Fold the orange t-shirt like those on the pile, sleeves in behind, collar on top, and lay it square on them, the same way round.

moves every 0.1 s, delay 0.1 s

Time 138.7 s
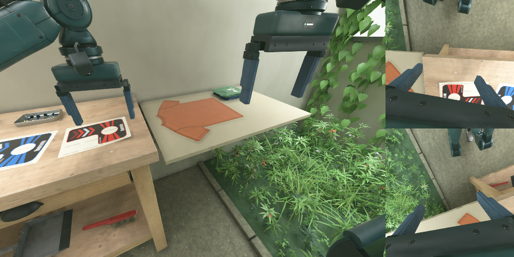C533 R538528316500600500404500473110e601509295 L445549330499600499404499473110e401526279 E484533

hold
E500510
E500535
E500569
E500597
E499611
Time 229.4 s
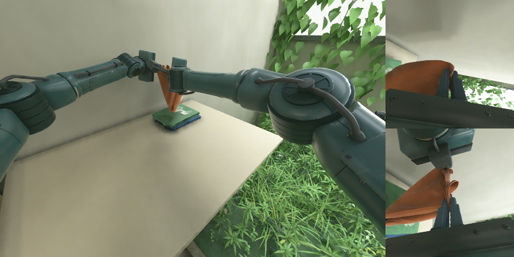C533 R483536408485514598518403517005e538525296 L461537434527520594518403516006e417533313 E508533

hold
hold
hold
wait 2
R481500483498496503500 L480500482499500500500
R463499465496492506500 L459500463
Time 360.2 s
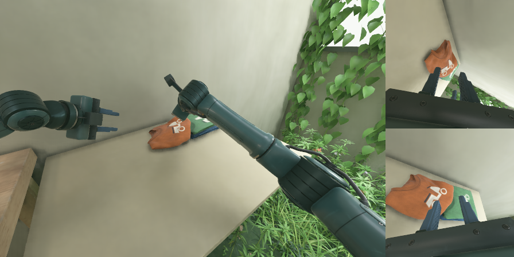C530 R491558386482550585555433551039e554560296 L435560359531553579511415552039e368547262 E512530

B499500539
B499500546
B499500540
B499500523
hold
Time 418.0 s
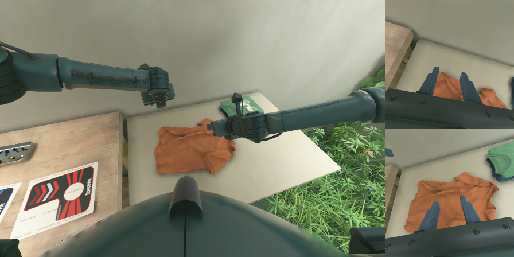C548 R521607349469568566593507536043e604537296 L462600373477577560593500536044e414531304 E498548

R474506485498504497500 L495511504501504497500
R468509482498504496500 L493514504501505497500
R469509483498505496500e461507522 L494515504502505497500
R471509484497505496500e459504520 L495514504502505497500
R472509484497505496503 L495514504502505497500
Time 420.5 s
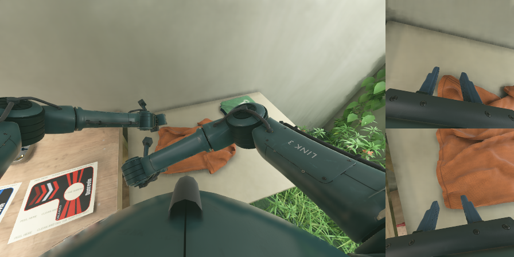C548 R464638322504584554598485515046e530563305 L456638380500574568598486515044e409556301 E498548

hold
hold
R501506501 L500507499
R502512500501500501500 L501514498499500499500
R503514500502500501500 L501516498498500499500
R503512500 L501514498
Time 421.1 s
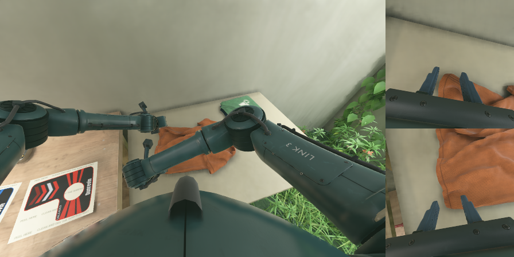C548 R464641322504584554598486515046e530565304 L456641379501574567598486515044e409558301 E498548

R501510500502500500500 L501513498499501500500e506504502
R501510499e496503498 L501511498498501500500
R500508499 L500508500
R500507501 L500508500
R500507500 L500508500
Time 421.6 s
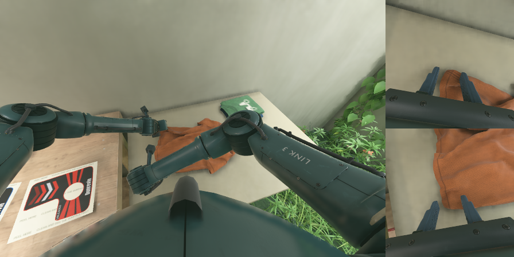C548 R465647322503582557598486515046e529568303 L456648379501576565598486514044e412561301 E498548

R500506500 L500506500
R500504500 L500504500
R500503500 L500503500
R500502500
hold
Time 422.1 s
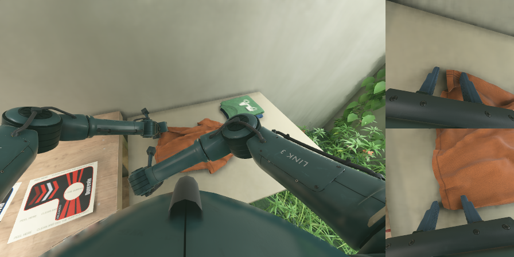C548 R465649323503582557598486515046e528569302 L456650379501576565598486514044e413562302 E498548

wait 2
R501502500500500500492 L500503500500500499494
R503502500 L502503500
R505502501499500499485 L504503500499500500486
R507501502 L508503501
R507501502500500500490 L508502501500500499492
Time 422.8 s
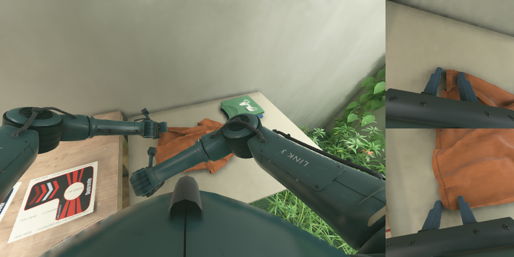C548 R466649322503582557598486515031e530569303 L456650379500576565598487515031e414562302 E498548

R505501502500500500490 L507502501
R504500501500500499490 L505502501500501499490
R505500501 L506502501500501499490
R505500501500500500495 L505501501500500500493
R504500502 L505501501
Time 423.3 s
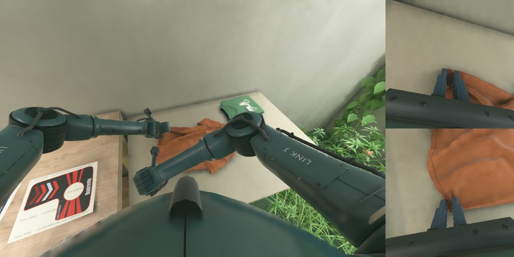C548 R469649323503582557598485515008e532568304 L459650379501576565598486515014e416563302 E498548

R503501501500500500495 L504501501500500500495
R503501500 L502501501
L501502501
L501502500
hold
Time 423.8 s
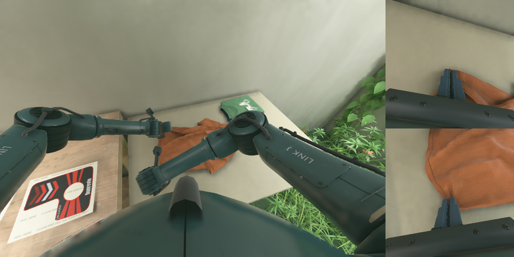C548 R470649323503582557598486515003e533568304 L461650380501576565598486515004e417563303 E498548

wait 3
R501495500 L500496500
R502490500 L500491500
R502487499 L500487501
R503486498 L501486500
R503486497 L501485501
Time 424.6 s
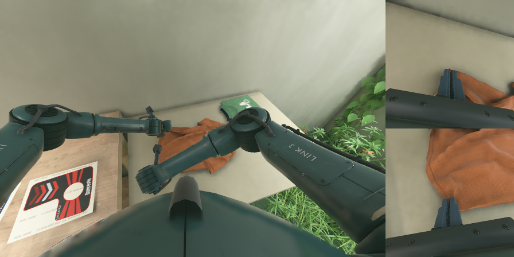C548 R471646323503582557598486515003e534566305 L461647379501576565598486515004e416561303 E498548

R504486497 L502486501500500499500
R505485497 L502485501
R506484496 L503484501501500498500
R507484494500499500500 L505483501501499498500
R508483493 L506482502501499498500
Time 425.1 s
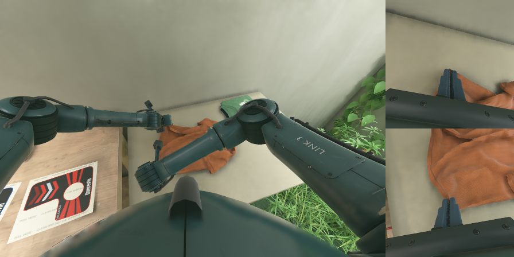C548 R473638321503582557598486515003e537562308 L462639380502575566598484515004e413556303 E498548

R510483493e508487505 L508482502501499498500
R511483492500500500500 L509482502501499498500
R513482490500499500500 L511481502501499498500
R514481489 L511480503501499498500
R515481489 L512479503502499497500
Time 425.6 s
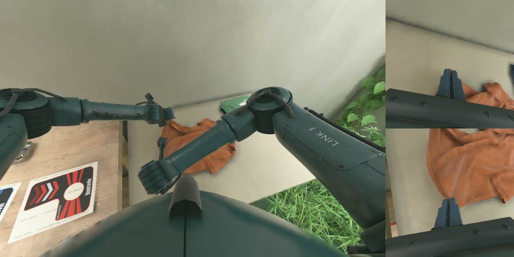C548 R479628316502582557598486517003e543556310 L467629381503574567597481517004e413552304 E498548

R516480488 L513479503
R517479487500499500500 L514479503501499498500
R517480487 L514479503501499498500
R511488492 L509487502e504491502
R504496497
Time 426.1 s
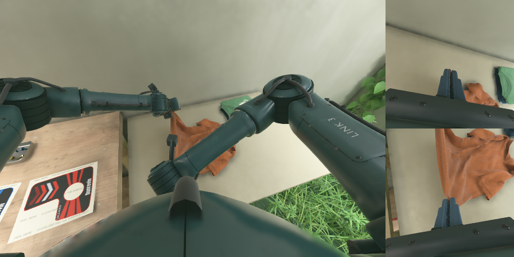C548 R487617309501582557597486519003e550550312 L474618382505572569595476518004e415547305 E498548

hold
hold
hold
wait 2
R508488501 L507487502501500498500
R516475502500499499500 L514474503502499496500
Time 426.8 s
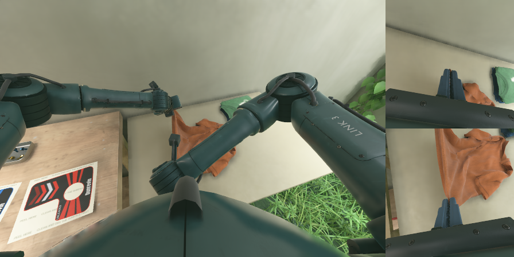C548 R488616309501582557597486518003e550549312 L475617382505572569595476518004e416546305 E498548

R520470503e522477502 L518468504503499495500
R520471503e521476501 L518471504503499495500
R519471503500500499500 L517471505502499495500
R519471503 L518471505502499495500
R520472503500499499500 L518471504502499495500
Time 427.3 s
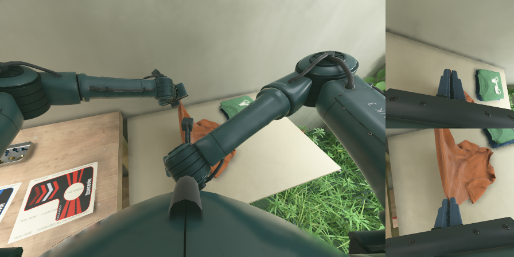C548 R498602310501582557597485519003e562539313 L483602384510569572593467518004e418541306 E498548

R520472503 L517472505503499495500
R519472504500499499500 L517472505503499495500
R519473504 L518473505503498495500
R520473504500500499500 L518473505503498495500
R520474503501500499500 L518474504502499495500
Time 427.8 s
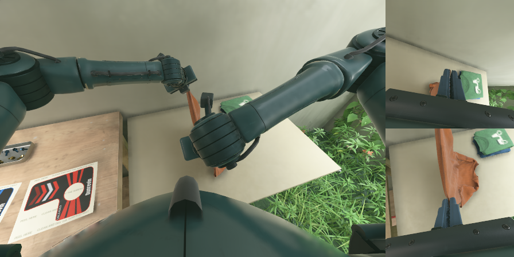C548 R509586312501582557596484521003e576529309 L493587387515565575589458519004e422536307 E498548

R520474504 L517474504502499495500
R520474504500499499500e528484485 L517473505503499495500e513489500
R520474504500499498500e526485484 L518474505503498495500
R520475504e525488483 L519475505503498495500
R520476505500500499500e525490482 L518476505503499495500
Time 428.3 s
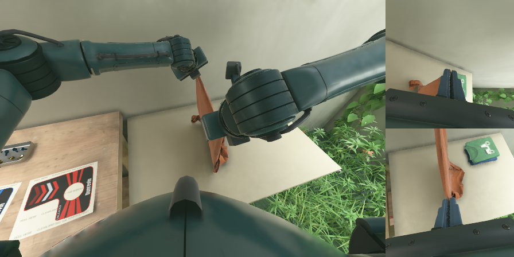C548 R520571314502582558596482522003e593520300 L504571389519559578583448519004e429530308 E498548

R520476505500500499500 L518476505503499495500
R520475504 L518475505503498495500
R521476504500500498500 L519476504503498494500
R521476505501499498500 L519477505503498494500
R520477505 L518477505503498495500
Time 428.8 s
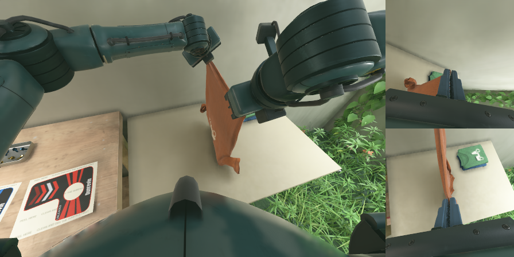C548 R530559316503582558595481523003e603517292 L513559391522554581578440519004e436527309 E498548

R520477505500500499500 L518476505503499495500
R521477505500500498500 L519476505503499495500
R521477505 L518478505503498495500
R521478505501500498500 L519479505503498494500
R521478505 L519478505503498494500
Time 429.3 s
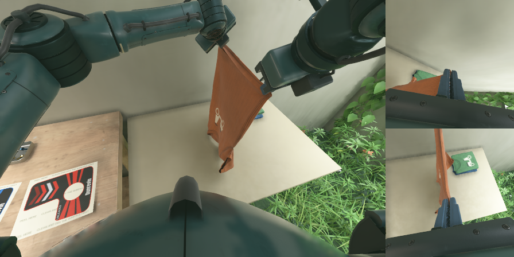C548 R542546318504581558595479524003e613516282 L523547393524548584571432518004e445525308 E498548

R520478505500500498500 L519478505504498495500
R520478505500499498500 L519478505504498495500
R520480505 L518481505503498495500
R512488503 L511489503
R504496500 L504496501501499498500
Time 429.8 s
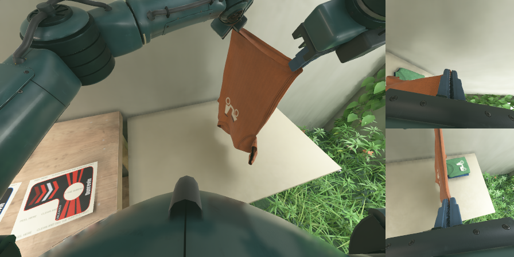C548 R553535321505581559594476525003e618517275 L533535396526540588563424516004e457523306 E498548

hold
L499500501500500500500
hold
hold
R500500500
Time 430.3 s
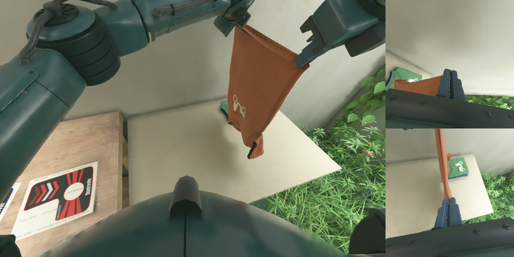C548 R554534321505581559594476525003e619517274 L534534396526540588562423516004e458522306 E498548

hold
hold
hold
hold
hold
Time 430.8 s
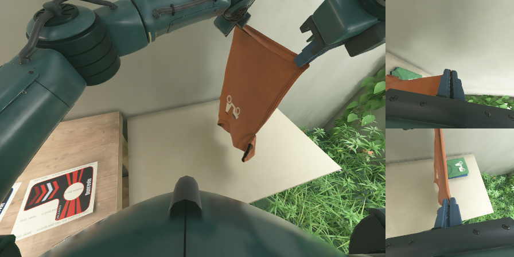C548 R554534321505581559594476525003e619517274 L534534396526540588562423516004e458522306 E498548

hold
hold
hold
hold
hold
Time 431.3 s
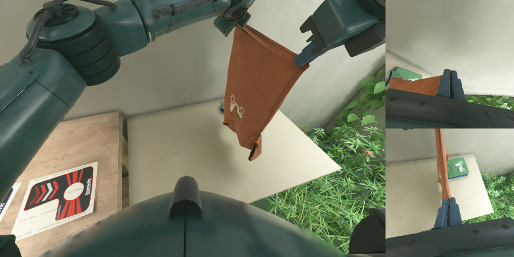C548 R554534321505581559594476525003e619517274 L534534396526540588562423516004e458522306 E498548

hold
L500500500
hold
hold
hold
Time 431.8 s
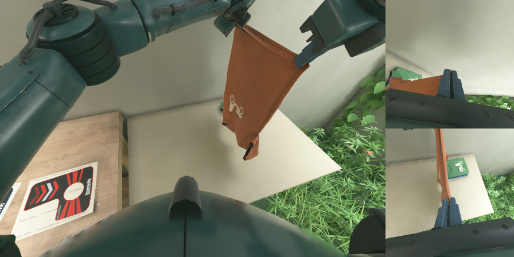C548 R554534321505581559594476525003e619517274 L534534396526540588562423516004e458522306 E498548

hold
hold
hold
hold
hold
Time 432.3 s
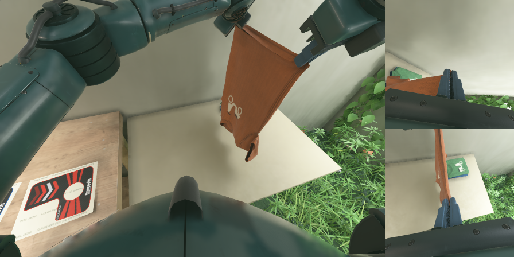C548 R554534321505581559594476525003e619517274 L534534396526540588562423516004e458522306 E498548

hold
hold
hold
hold
hold
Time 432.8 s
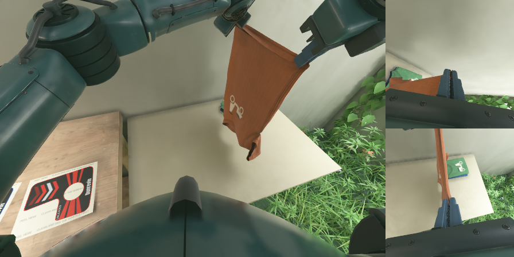C548 R554534321505581559594476525003e619517274 L534534396526540588562423516004e458522306 E498548

hold
hold
hold
hold
hold
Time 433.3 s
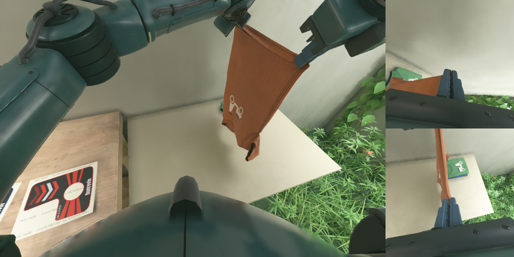C548 R554534321505581559594476525003e619517274 L534534396526540588562423516004e458522306 E498548

hold
hold
hold
hold
hold
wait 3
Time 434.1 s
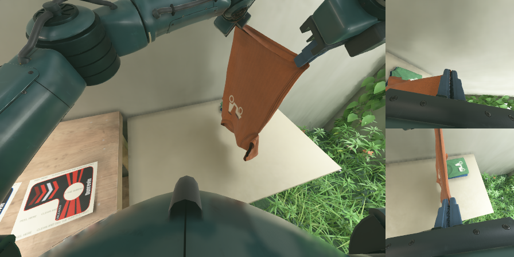C548 R554534321505581559594476525003e619517274 L534534396526540588562423516004e458522306 E498548

hold
hold
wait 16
R513501503501500499500 L511501504502499495500
R525502506501499498500e514510481 L522503507504497491500
R527504506500499498500 L525506506504497490500
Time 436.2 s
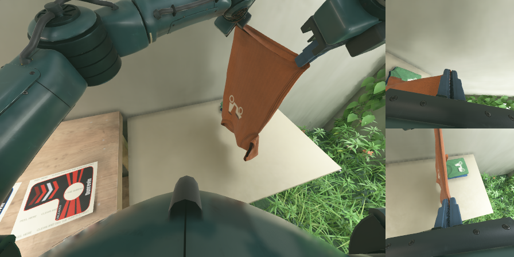C548 R556534322506580559594475525003e620518273 L536534397527538589560421516003e460523305 E498548

R522506505500499498500 L520506504504497492500
R514508504 L511507504503498494500
R508509502 L506509503502499496500
R503512500501500499500 L501513501
R499516498 L498517499500500501500
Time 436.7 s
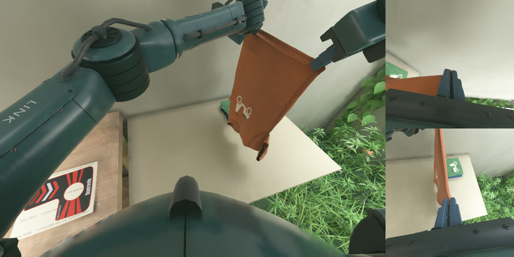C548 R565537324507580559593473526003e625524265 L545538399527529592548413513003e470528303 E498548

R494519497 L493519499499500503500e491503504
R490520496499499500500 L490519498499500503500
R484518495499499501500 L483517497499500504500
R477515493 L476515494498501505500
R470513490499500502500 L469513492497501506500
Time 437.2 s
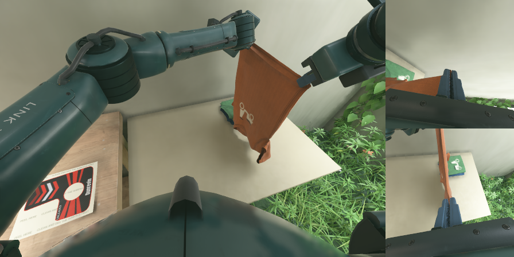C548 R560548323506580560593473526003e624525269 L539548397526532591553416514003e459531307 E498548

R464514488499500503500 L463514491496502507500
R462517488498500503500e479488529 L461516490496502508500
R462519488498500502500 L461519490496502508500e461496502
R462521487498500502500 L461522490496501508500e462497499
R461524487497500502500 L460524490496501508500e463500498
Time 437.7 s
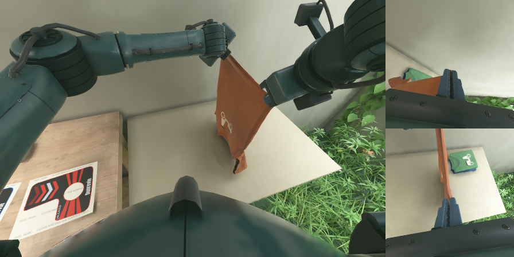C548 R543555318504581559594477526003e615521281 L522556392525540588563424517003e442529309 E498548

R461526487497500502500 L460526489496502507500e462501496
R462528487497500502500 L460527490495502507500
R463529487497500502500 L460529490495502508500
R466528488497500502500 L464528491496502507500
R478518492497500501500 L477518494497501504500
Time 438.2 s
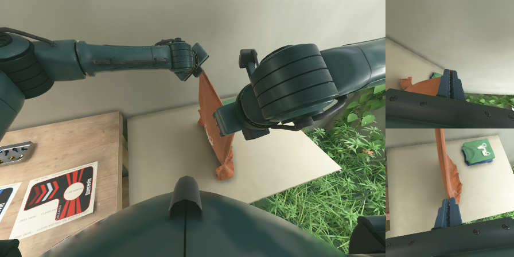C548 R522570312502583555595481526003e594520300 L501570387522550584573435520003e423530307 E498548

hold
hold
hold
L499500501
hold
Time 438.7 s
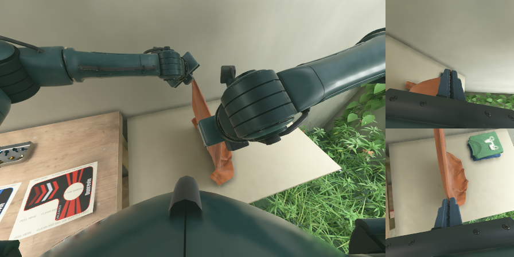C548 R517574310501584554595482527003e587522304 L496575385521553582575438521003e418531306 E498548

hold
hold
hold
hold
hold
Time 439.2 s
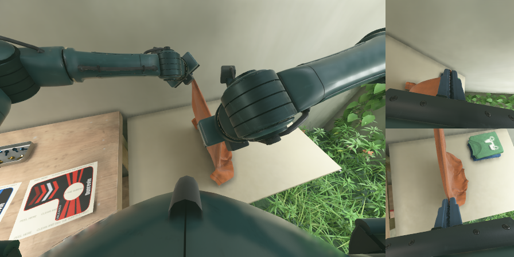C548 R517574310501584554595482527003e587522304 L496575385521553582575438521003e418532306 E498548

hold
hold
hold
hold
hold
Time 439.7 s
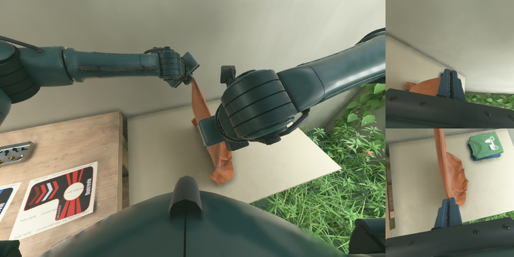C548 R517574310501584554595482527003e587522304 L496575385521553582575438521003e418532306 E498548

hold
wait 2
R498501499 L497501500500500501500
R487509495 L486508497499500503500
R474518491498500499500 L473517494498500505500
R468523490 L467523492497501506500
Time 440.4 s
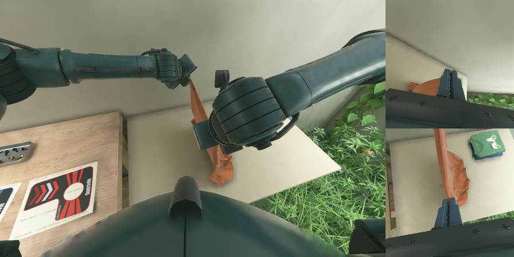C548 R513577309501585553595482527003e583523306 L492577384520555581577440522003e416532305 E498548

R468524490498500499500 L467524492497501506500
R470523490498500500500e460510509 L469523492497501506500
R472524490497500500500 L470524493497501506500
R472524491497500500500 L471524493497501505500
R473525491 L472526493497501505500
